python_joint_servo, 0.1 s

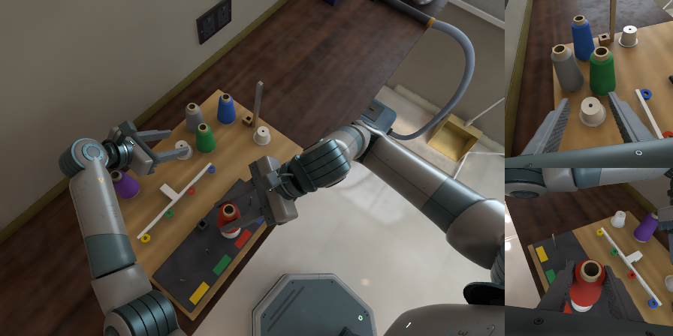R joints 56 24 -45 132 -120 91 24, 531 23 174, 35 61 -71, 87 -50 0, 45. L joints 69 7 -43 46 -94 81 -64, 796 -37 88, 0 -74 -67, -100 0 0, 64. Torso joints 687. Base. Camera 408 118 791, 24 -33 -91, -72 -69 6
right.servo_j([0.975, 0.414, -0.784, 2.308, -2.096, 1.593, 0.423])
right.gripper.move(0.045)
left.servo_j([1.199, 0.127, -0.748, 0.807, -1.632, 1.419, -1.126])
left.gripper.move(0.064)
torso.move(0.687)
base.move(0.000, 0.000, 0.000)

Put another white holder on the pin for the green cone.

right.servo_j([0.972, 0.416, -0.788, 2.310, -2.101, 1.593, 0.421])
right.gripper.move(0.036)
left.servo_j([1.198, 0.125, -0.749, 0.805, -1.633, 1.416, -1.127])
base.move(0.000, 0.000, -0.001)
